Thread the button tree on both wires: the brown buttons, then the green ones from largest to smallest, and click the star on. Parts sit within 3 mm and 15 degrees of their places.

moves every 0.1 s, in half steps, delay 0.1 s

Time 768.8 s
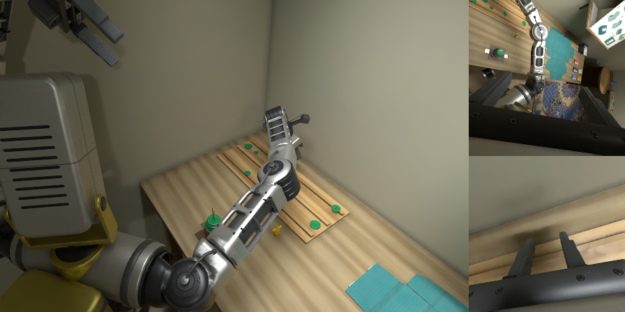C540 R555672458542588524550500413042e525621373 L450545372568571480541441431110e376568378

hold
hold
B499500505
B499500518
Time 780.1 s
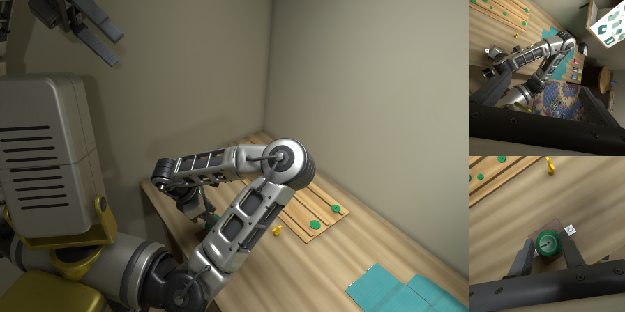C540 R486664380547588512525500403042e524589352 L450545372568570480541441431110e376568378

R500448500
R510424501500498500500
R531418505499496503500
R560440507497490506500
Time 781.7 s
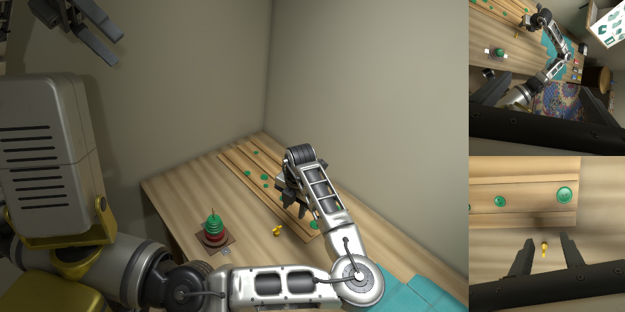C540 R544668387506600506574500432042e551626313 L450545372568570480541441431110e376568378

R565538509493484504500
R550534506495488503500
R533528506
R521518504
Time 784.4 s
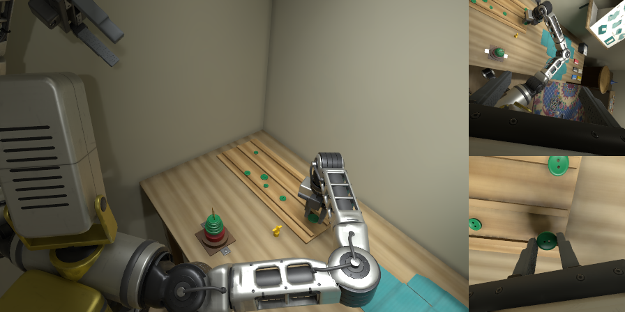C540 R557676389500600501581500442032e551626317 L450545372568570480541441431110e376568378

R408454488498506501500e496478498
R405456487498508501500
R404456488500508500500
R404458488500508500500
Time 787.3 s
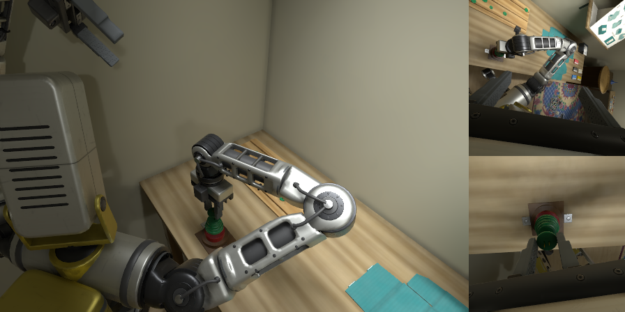C540 R484660380500600500569500428032e542603336 L450545372568570480541441431110e376568378

R500516500
hold
hold
hold
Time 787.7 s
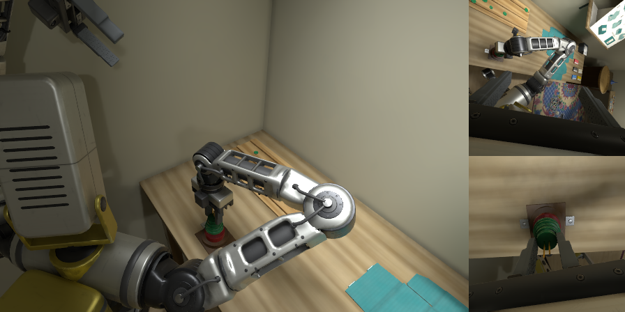C540 R484664380500600500570500428032e542604336 L450545372568570480541441431110e376568378

R500500500500500500510
R500500500500500500505
hold
hold
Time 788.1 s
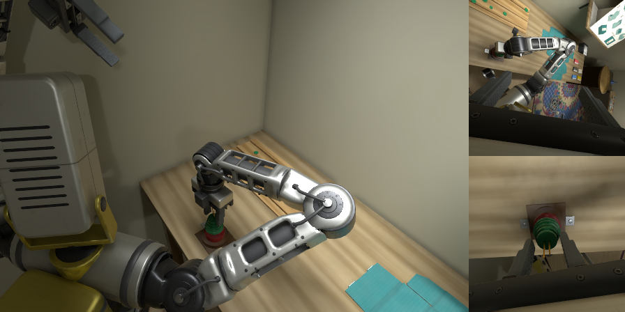C540 R484664380500600500570500428037e542604336 L450545372568570480541441431110e376568378

R500482500
R500450500
R506428510
R518424527
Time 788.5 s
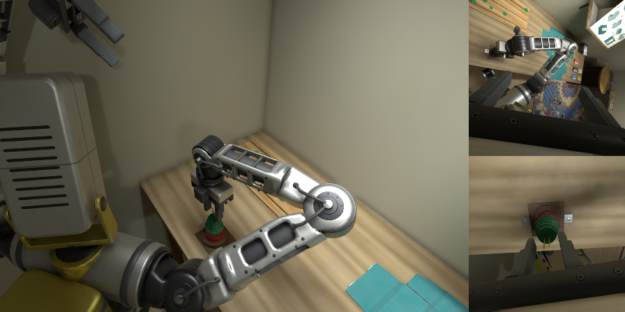C540 R485657380500600500569500428037e541602335 L450545372568570480541441431110e376568378

R533444550500502500500
R548476572500504500500e491496521
R557506583499506498500e494504529
R559526586499506498500e495512535
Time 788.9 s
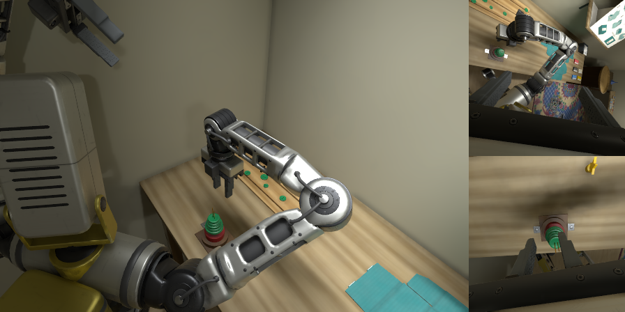C540 R493648392500600500568500427037e540600337 L450545372568571480541441431110e376568378

R558540585500506500500
R556548581502508499500
R555552579502508499500
R553552580502508499500
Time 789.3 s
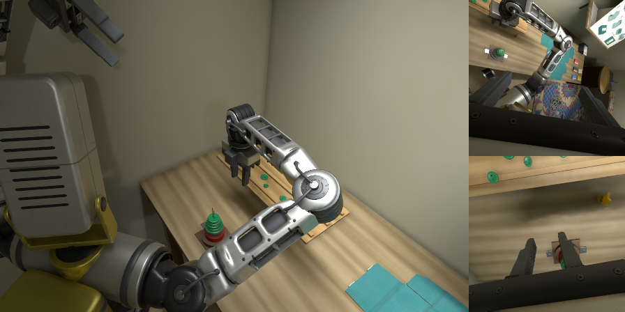C540 R505656410500600500564500423037e538604345 L450545372568570480541441431110e376568378

R554554582502508499500
R555554579502508499500
R553550576502506499500
R548546572502504499500
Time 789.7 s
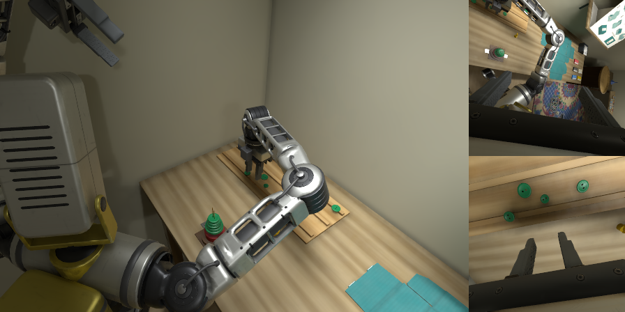C540 R516667427500600500560500420037e535610356 L450545372568571480541441431110e376568378

R540542562502504499500
R531538551
R526534541502502499500
R519528529
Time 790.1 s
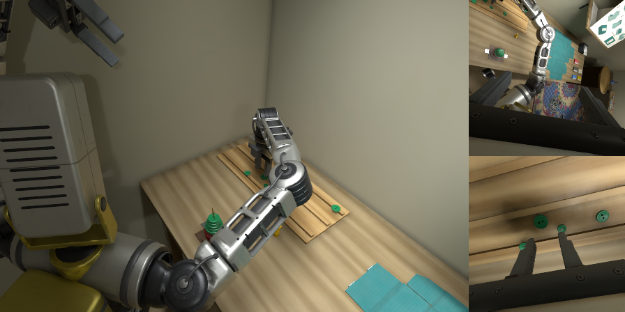C540 R524675439500600500558500418037e530617366 L450545372568571480541441431110e376568378

R512520516
R504508507
hold
hold
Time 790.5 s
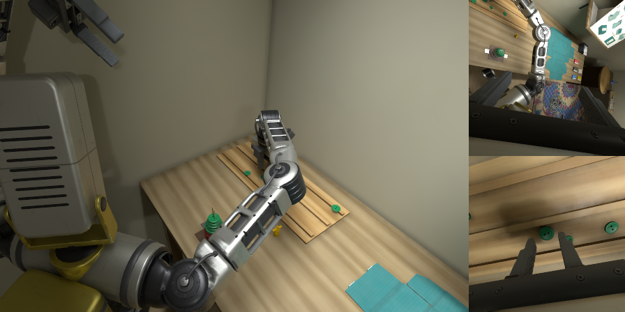C540 R526679442500600500557500418037e528620370 L450545372568570480541441431110e376568378

hold
R501518502
R501534502
R500538500e501510502
R502526499
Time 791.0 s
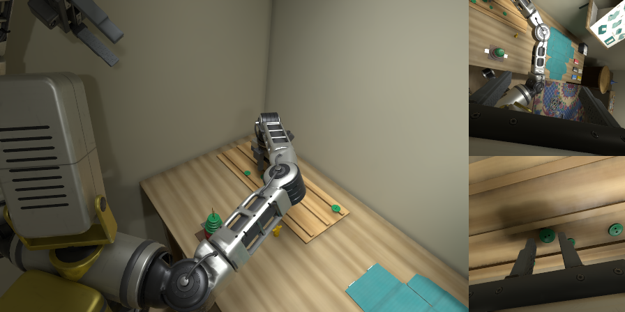C540 R526682442500600500557500418037e528621370 L450545372568570480541441431110e376568378

R500512500
hold
hold
hold
R500500500500500500486
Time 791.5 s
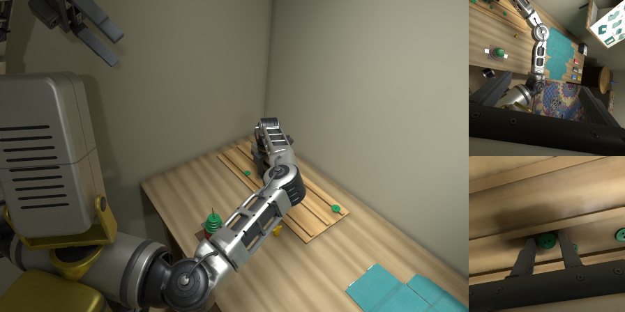C540 R526686442500600500557500418037e528622371 L450545372568570480541441431110e376568378

hold
hold
hold
R499488498500500500494
R499468498
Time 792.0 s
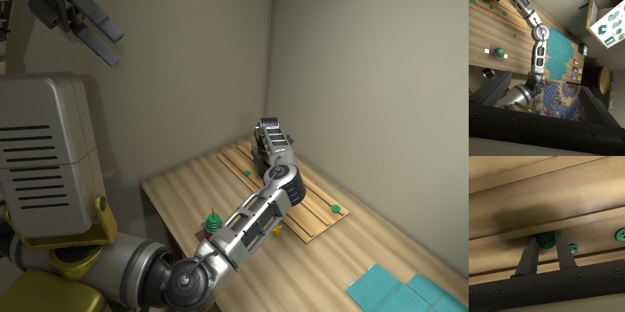C540 R526686442500600500557500418027e528622371 L450545372568570480541441431110e376568378

R491448489500502500500
R480436470
R467438450500504500500
R456446435498506501500
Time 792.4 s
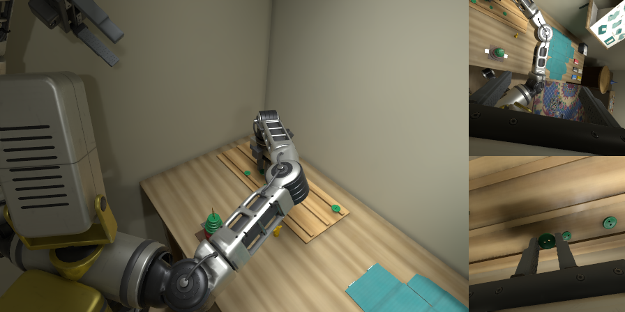C540 R524676439500600501557500418027e529617367 L450545372568570480541441431110e376568378

R450452425498508501500
R448456421498510501500e523464443
R447458420498510501500e518466446
R445458421498510501500
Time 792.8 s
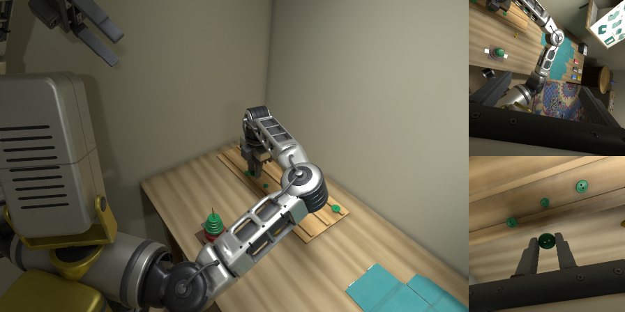C540 R514665424500600501552500415027e536609355 L450545372568570480541441431110e376568378

R446456422498510501500
R448456421498510501500
R448458421498508501500
R445462421498508501500
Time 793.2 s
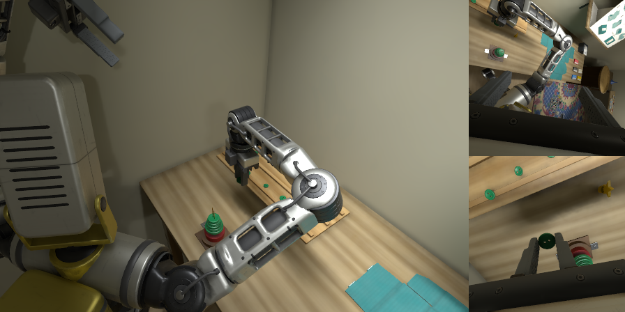C540 R503656407500600501546500411027e538603344 L450545372568570480541441431110e376568378

R447472424498508501500e500478463
R451484427498506501500
R456494435498504501500
R463502447498504501500
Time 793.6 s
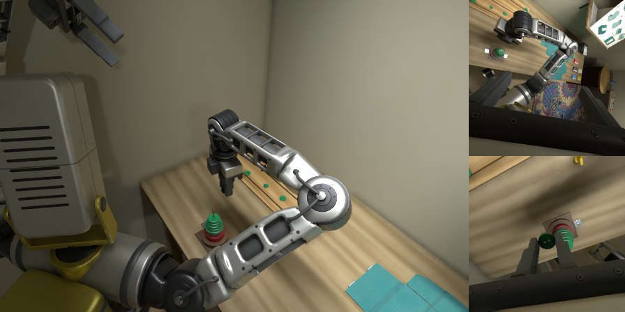C540 R492650391500600500541500409027e539599336 L450545372568570480541441431110e376568378

R472508459
R477508467500502500500
R485506478
hold
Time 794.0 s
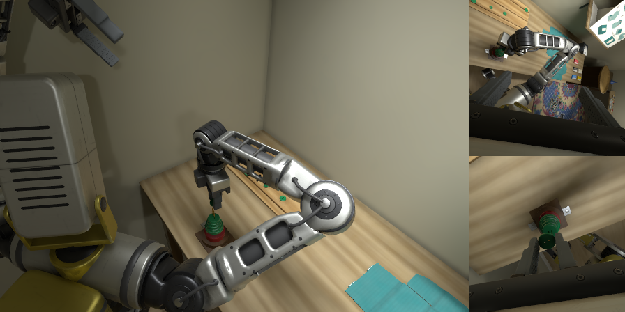C540 R485651381500600500539500408027e539598333 L450545372568570480541441431110e376568378

hold
R500500500
hold
R500504500
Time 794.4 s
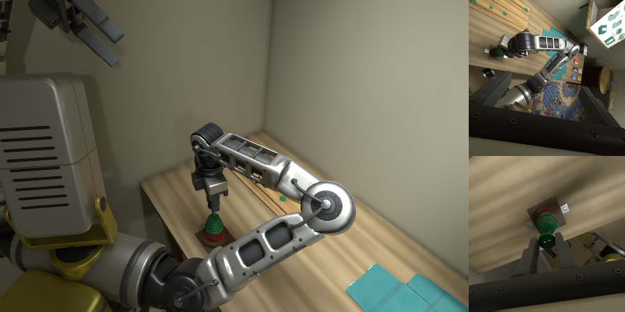C540 R484651380500600500539500408027e539598333 L450545372568570480541441431110e376568378

R500510500
R500516500
R500516500
R500516500
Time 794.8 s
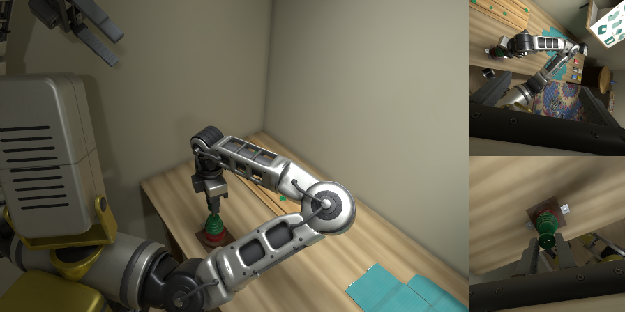C540 R484653380500600500539500408027e540599333 L450545372568570480541441431110e376568378

R500518500
R500524500
R500534500
R500536500
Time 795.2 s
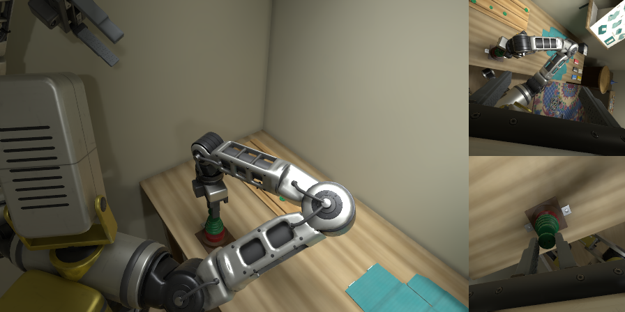C540 R484658380500600500539500408027e540600334 L450545372568570480541441431110e376568378

R500526500
R500514500
hold
hold
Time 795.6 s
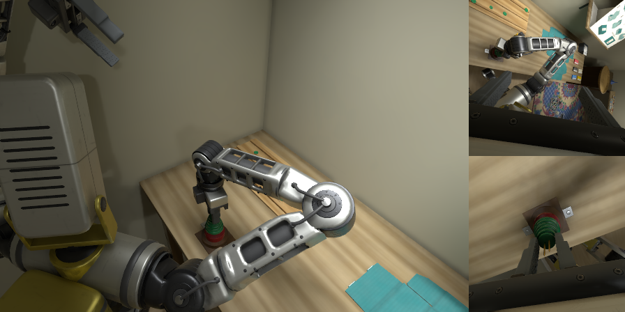C540 R484663380500600500539500408027e541602336 L450545372568570480541441431110e376568378

hold
R500500500500500500510
Re496492498
hold
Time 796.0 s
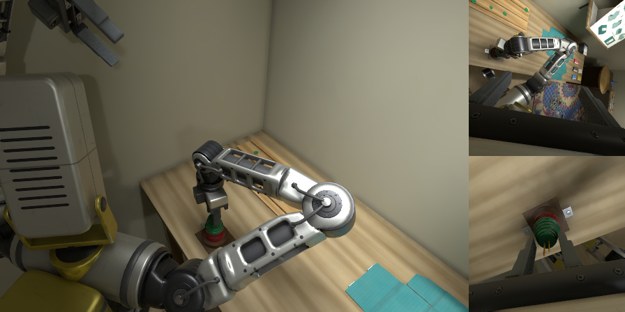C540 R484663380500600500539500408037e541602336 L450545372568570480541441431110e376568378

hold
R500482500
R500452500
R512432505500498500500
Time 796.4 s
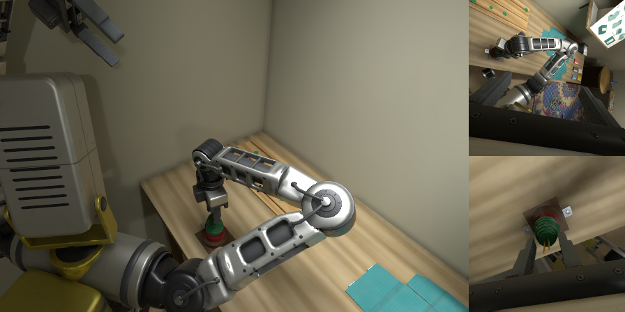C540 R484660380500600500539500408037e541601335 L450545372568570480541441431110e376568378

R535428510500494500500
R562448515500486500500
R585478520500476500500
R599504524500470500500
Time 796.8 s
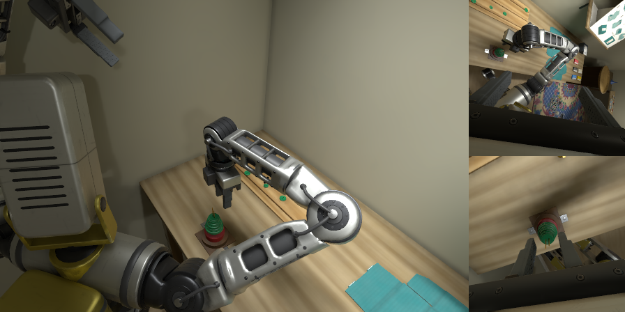C540 R494648382500600500546500411037e542601330 L450545372568570480541441431110e376568378

R599518524500466500500e523542475
R592524524499464498500e517534481
R586528522499464498500e514532485
R584528521502464499500e512530489
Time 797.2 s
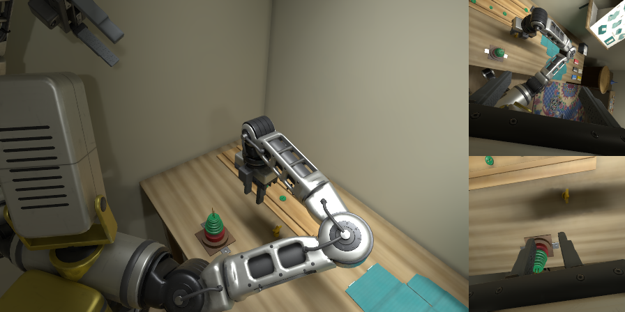C540 R514651387500600500567500425037e547610325 L450545372568570480541441431110e376568378

R580528519502464499500e510526490
R577528518501462497500
R575528519499462498500
R575526519500464500500
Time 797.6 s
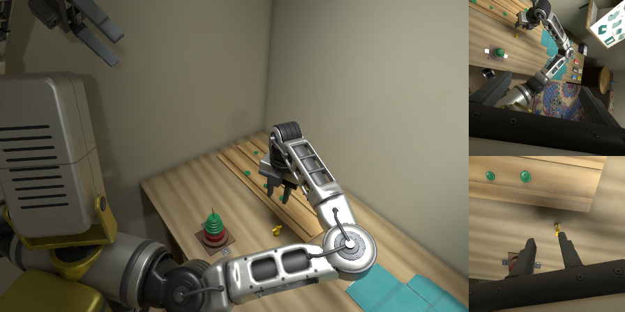C540 R532657391500600500584500446037e549616323 L450545372568570480541441431110e376568378

R575526519502464499500
R578526520502462499500
R581526521500462500500
R584528521500464500500
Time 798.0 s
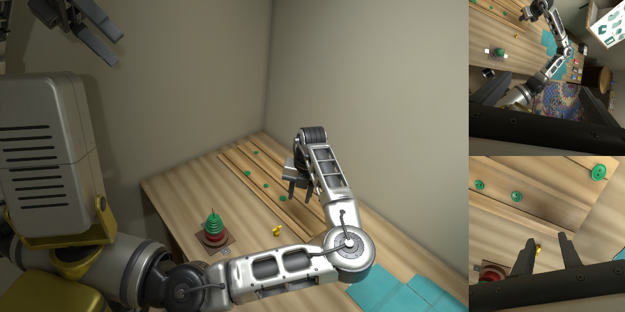C540 R548663396499600500596501471037e550619324 L450545372568570480541441431110e376568378

R587530524502464499500
R586530522501466497500e495500531
R583528520501470497500e493498536
R573526518502476499500
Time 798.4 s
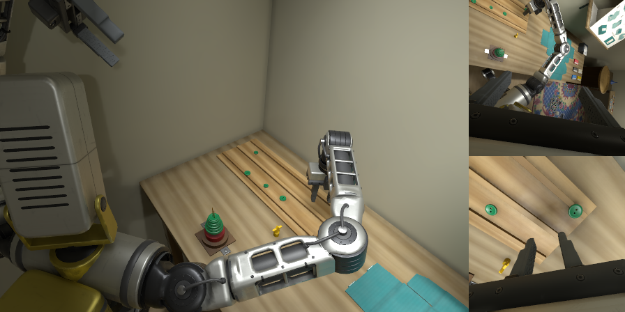C540 R567669400500600500600500496037e549620330 L450545372568570480541441431110e376568378

R560526516500482500500
R545524514500488500500
R532522512502494499500
R520516507
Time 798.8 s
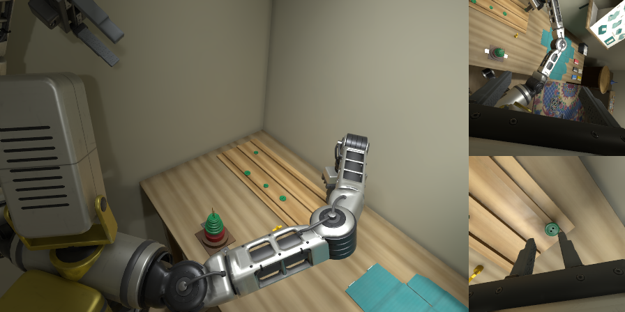C540 R579675403499600500600501508037e548622338 L450545372568570480541441431110e377568378

R508508502
hold
hold
R500500500500498500500
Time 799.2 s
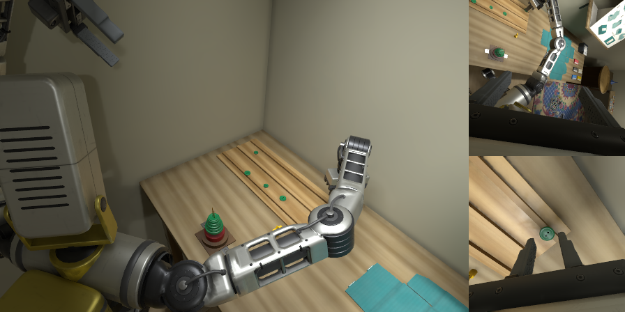C540 R581676404500600500600500508037e547623340 L450545372568570480541441431110e376568378

hold
hold
R500518500
R500534500
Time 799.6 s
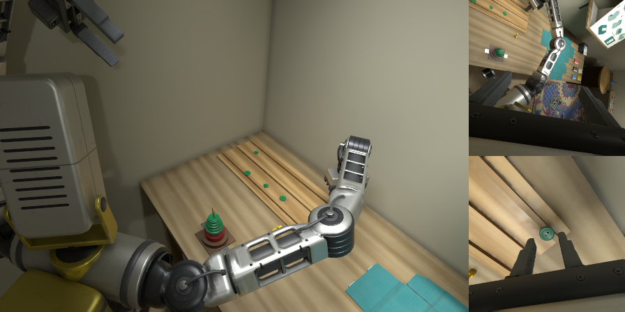C540 R581677404500600500600500509037e547623340 L450545372568570480541441431110e376568378

R500536500
R500524500
R499512498
R500504500
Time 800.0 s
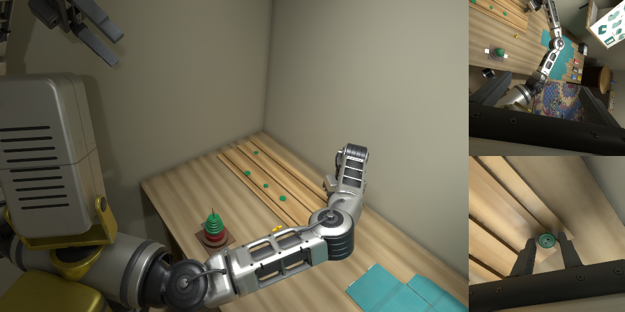C540 R581683404500600500600500509037e548625340 L450545372568570480541441431110e376568378

hold
hold
R500500500500500500486
hold
hold
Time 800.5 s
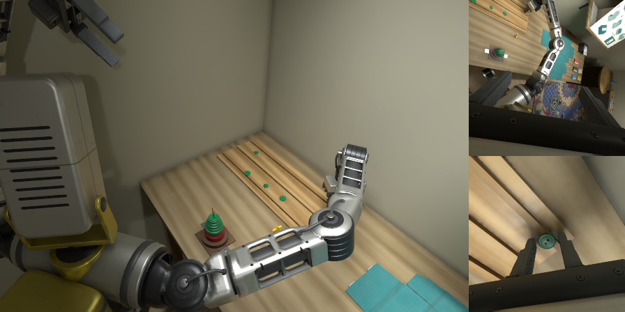C540 R581683404500600500600500509027e548626339 L450545372568570480541441431110e376568378

hold
R500496500500500500494
R497474499
R490452499500498500500
R466440492500490500500
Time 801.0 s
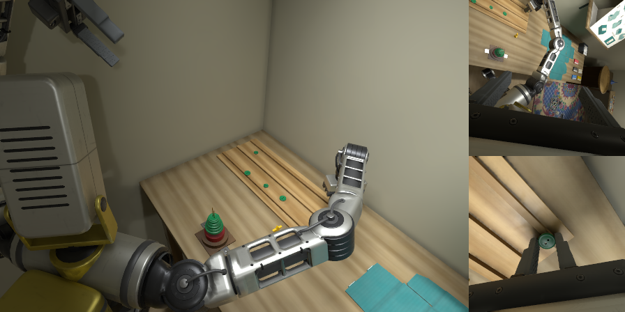C540 R581681404500600500600500509027e548625339 L450545372568571480541441431110e376568378

R438440485500480500500
R416450479500470500500
R403462475498466501500
R403470475498462501500e504490463
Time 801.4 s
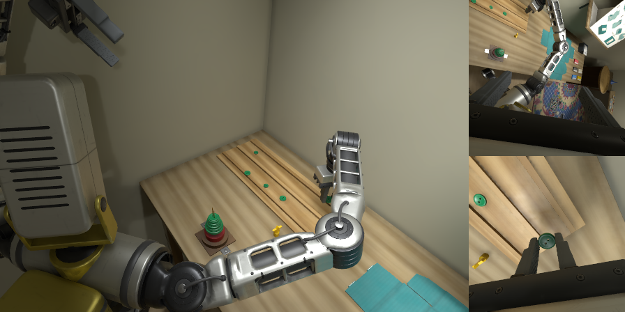C540 R569669401500600501597500523027e549621331 L450545372568570480541441431110e377568378

R405472476498462501500
R409474478498460501500
R412474479499460503500
R416474479499460503500
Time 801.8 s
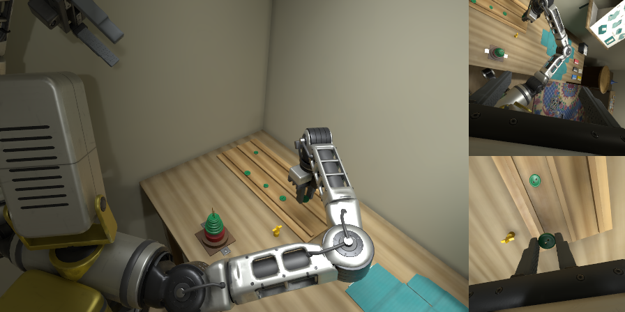C540 R548663396501600500587499549027e550620325 L450545372568571480541441431110e376568378

R419476479498462501500
R417476480500462500500
R417474480501462502500e495482503
R417474480499460503500e492476509
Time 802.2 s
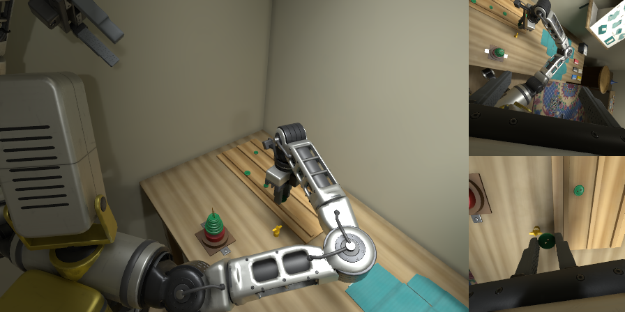C540 R530657391501600500569499572027e550618323 L450545372568570480541441431110e376568378

R415474480498460501500
R409474478500462500500
R404474477501462502500
R405482478499466503500
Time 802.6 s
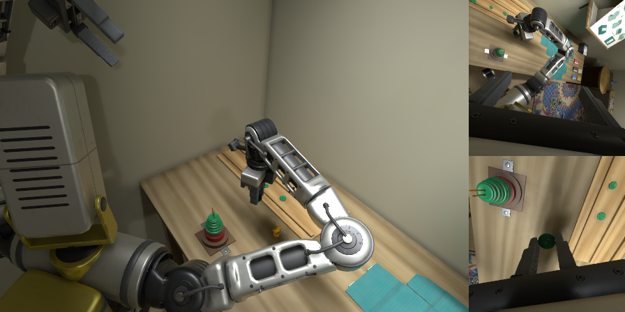C540 R512652387501600500546499589027e548613326 L450545372568570480541441431110e376568378

R409492478498470501500e481466531
R420502481498476501500e482468529
R434506485501484502500
R449510488501490502500
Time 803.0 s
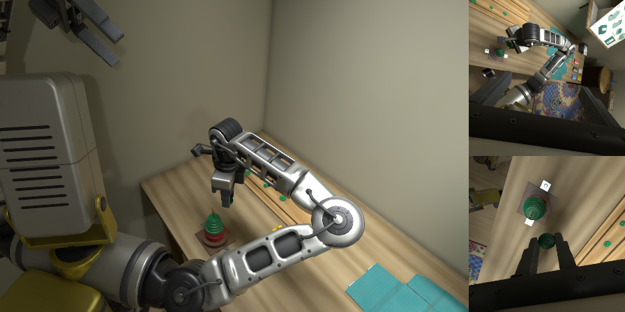C540 R493649382501600500524500597027e544606333 L450545372568571480541441431110e376568378

R465508490
R481504495498498501500
R493502500
hold
